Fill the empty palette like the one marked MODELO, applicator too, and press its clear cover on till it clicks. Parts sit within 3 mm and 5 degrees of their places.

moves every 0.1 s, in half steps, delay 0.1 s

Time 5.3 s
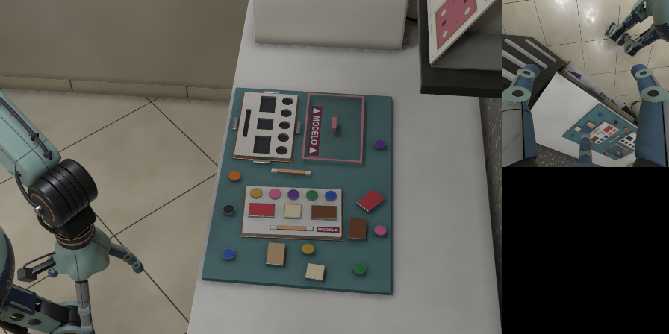C548 R427785438500600500496500600142t500418647i571541647m429541647e363698492

hold
B502502500
B507506500
B515512500
B523517500
B529523500
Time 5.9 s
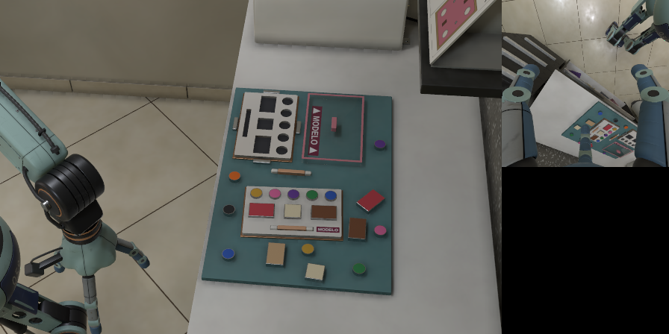C548 R434785444501600500496500600142t500418647i571541647m429541647e369698497

B534527500
B539531500
B542533501
B544535501
B545535500
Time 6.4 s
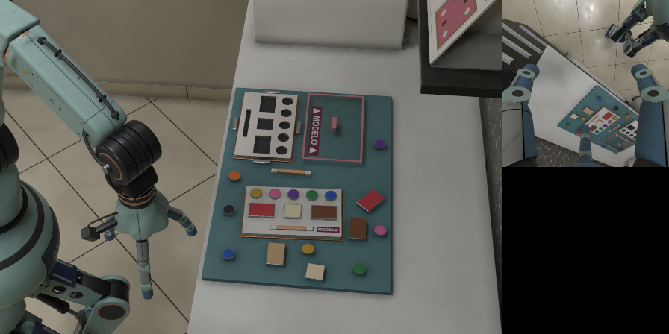C548 R456785463501600500496500600142t500418647i571541647m429541647e390698515

B544535500
B541533500
B539531500
B535527500
B529523500
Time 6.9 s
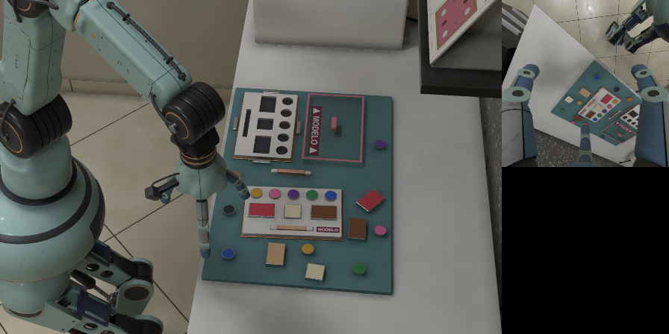C548 R475785480500600499496501600142t500418647i571541647m429541647e411698534

B523518500
B516512500
B509507500
hold
hold
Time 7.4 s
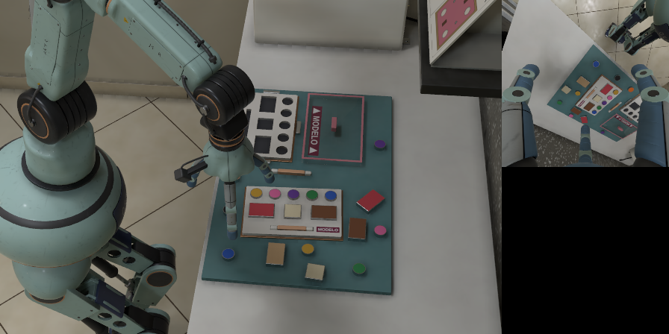C548 R483785486500600499496501600142t500418647i571541647m429541647e419698540

hold
hold
hold
hold
hold
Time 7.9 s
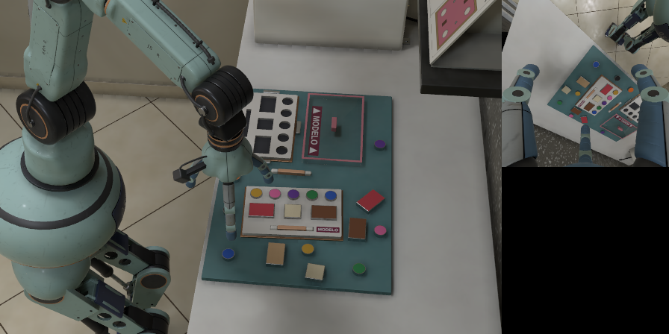C548 R482785486500600500496500600142t500418647i571541647m429541647e419698540

R514500501501500494500t500504500i496498500m504498500
R532498505501502484500t500512500i490494500m510494500
R550496506503504476500i490494500m510494500
R562492507504504470500t500510499i491495499m509495499
R570486506505504464500t500506500i497498500m503498500
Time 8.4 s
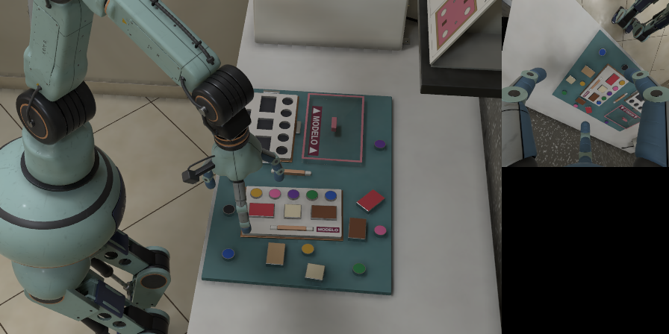C548 R495783488520598502498498600120t500432647i559534647m441534647e419698540

R572480507504506462500t500501500i500501500m500501500
R571476504503506464500t500503502i489494502m511494502
R562476505505504466500t500499500i498499500m502499500
R549478502504504472500t500505501i491495501m509495501
R533482501502502480500t500519499i478487498m522487498
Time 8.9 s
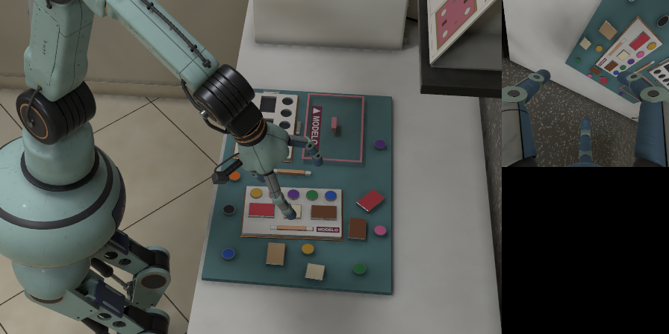C548 R511778489545589505501494600111t500434647i554531648m446531648e419698540

R518488502500500488500t500500499i504502499m496502499
hold
hold
hold
hold
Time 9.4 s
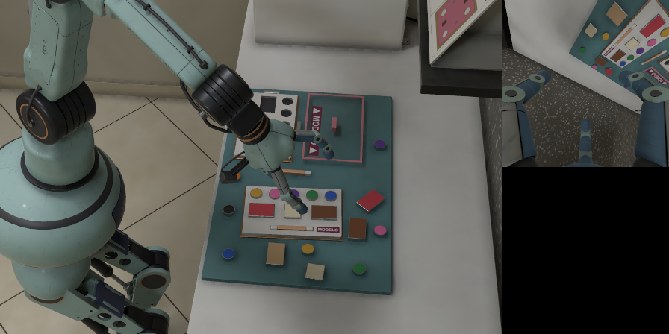C548 R514776490550586505501494600115t500434647i557533647m443533647e419698540

hold
R502508498502502502500t500514500i490494500m510494500
R504518499501502504500
R509532498500502508500i490494500m510494500
R511544494501504513500i490494500m510494500
R514558493501506516500i490494500m510494500
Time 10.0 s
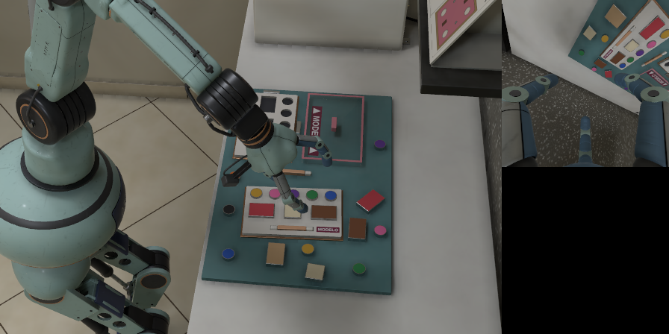C548 R515781489546589505503493600091t500448647i547527647m453527647e423700537

R516566493500508518500t500502500i490494500m510494500
R518570493500508518500t500506500i490494500m510494500
R518570493500506518500t500511500i490494500m510494500
R514572493500506518500t500512500i495497500m505497500
R514572493500506518500t500512500i495497500m505497500
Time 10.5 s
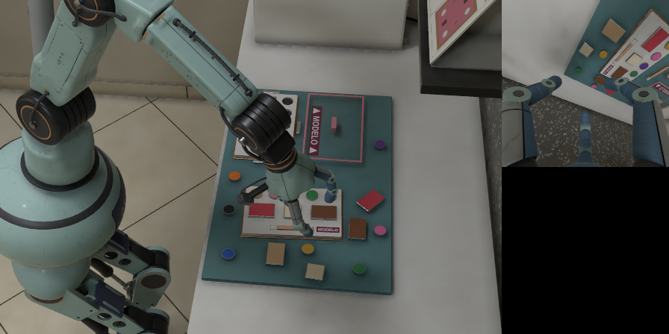C548 R519800487530595503510494599063t500456647i533519647m467519647e436707530

R513570495500506518500t500503499i494496498m506496498
R513570497500508520500t500512497i481489493m520489493
R511570496498508520500t500504499i495497498m505497498
R509568496499506516500t500513497i487493495m512493495
R507558497499504514500t500498502i510506504m490506504
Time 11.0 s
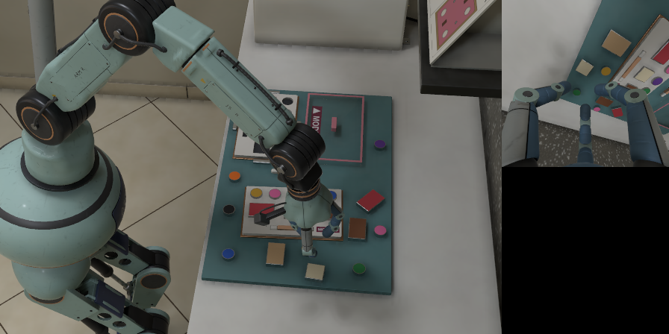C548 R522822486511599501518497598034t500470645i520511643m480511643e450718524

R504550499499504514500
R504542499500504512500i511506504
R502532500498502508500
R500522500499502504500t500499500
R500514500500502502500
